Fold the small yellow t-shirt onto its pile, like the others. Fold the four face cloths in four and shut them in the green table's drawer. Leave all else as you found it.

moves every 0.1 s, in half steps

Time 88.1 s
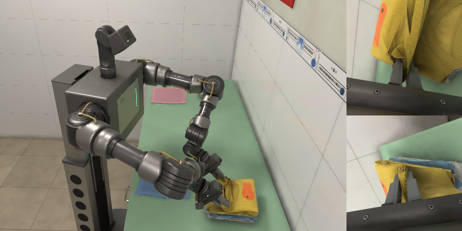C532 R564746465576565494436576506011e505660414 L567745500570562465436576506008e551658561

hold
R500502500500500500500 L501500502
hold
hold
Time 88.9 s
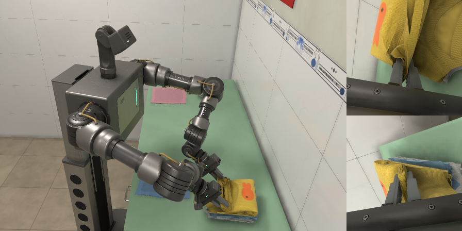C532 R563746465577564494436577505011e505660414 L566745500571561465436577505008e551659561

R485504500500496500500 L478504502500494500500
R485504500500496500510e490508486 L482502501500494500510
R494498500501496502506e490504486 L492498500
R502496499501498502518 L502494499500498500527
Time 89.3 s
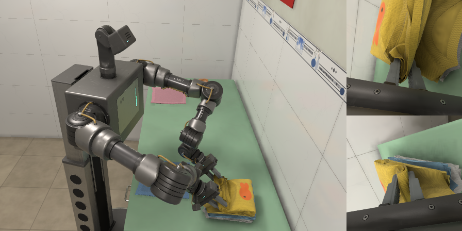C532 R561746465577564496436577503018e504661412 L563745500572561467436577503022e550663558

R512490499 L510490499
R513488501500500500532 L510490499501500502523
R512488499 L514486498
R510492499 L512488499
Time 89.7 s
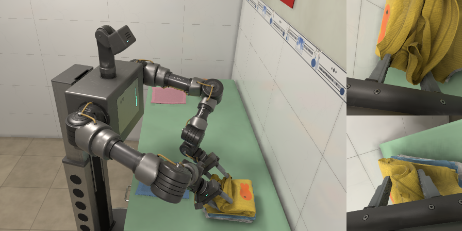C532 R563744465576564496436577503053e504660411 L565743500572562467436576503052e550661559

R508492500
R504494501501500502500 L504496501501500502500
R497494503499500513500 L494496502501500512500
R490492503501500525505 L490492501501500525505
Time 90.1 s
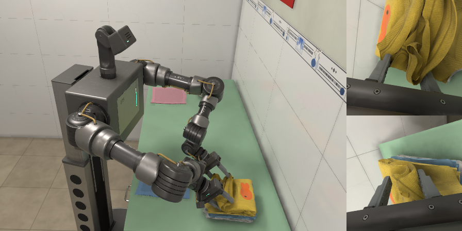C532 R563743465573568496432573503053e504658412 L565742500569565468432573504052e551659560

R486490502501500533500 L484490502501500533500
R484492501502500535507 L484490502502500535506
R484492501502500535500 L484490501502500535500
R484492501502500535500 L485490500501500533500
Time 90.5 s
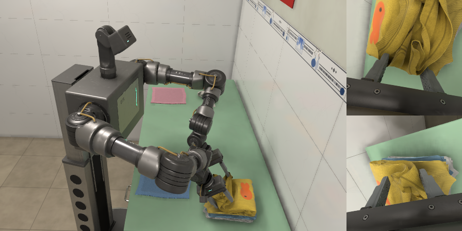C532 R560741465556583498418556504060e506653414 L562740500552579469417556504060e553653568

R490492501500502523500 L490494501500500523500
hold
R498500501501500502500
hold
